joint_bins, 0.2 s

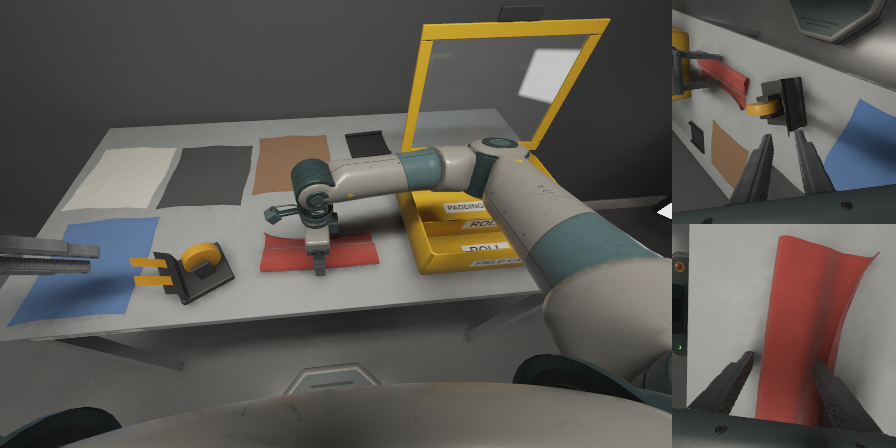R joints 70 17 -89 117 -109 93 9, 449 4 870, 0 1 -100, 100 -2 0, 81. L joints 111 106 -109 126 -68 65 -136, 394 429 1033, 29 -55 -79, -37 70 -62, 29. Torso joints 744. Base. Head -6 54. Camera 126 -4 1459, 58 -6 -81, -10 -100 0

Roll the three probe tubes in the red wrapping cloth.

132 127 132 129 134 131 129 153 128 128 128 128 128 128 128 58 128 128 128 128 128 128
